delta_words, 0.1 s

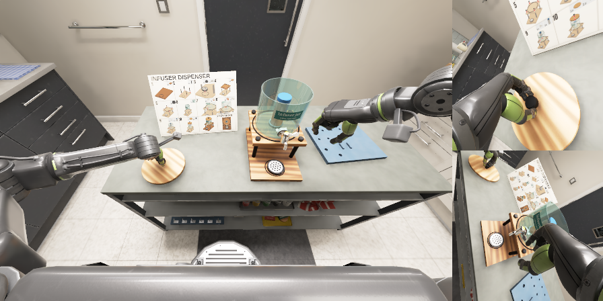R 294 325 314, 12 99 13, -71 -1 71, 22, tips 15 22 124, 15 72 126, 7 44 74, -10 40 66, -22 39 60. L -292 552 383, 0 100 -1, 60 -1 -80, 24, tips 15 -23 124, 24 -63 126, 5 -61 125, -10 -40 61, -21 -39 55. Base. Head 0 52. Camera 603, 0 78 62, 100 0 0

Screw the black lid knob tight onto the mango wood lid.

R left 1 open 1t500500500i500500500m500500500r500500500l500500500 L right 2 down 1 near 1 cw 27 tipright 1 close 16t501479495i498512496m500508497r500500497l500500498 B500500500 E500500
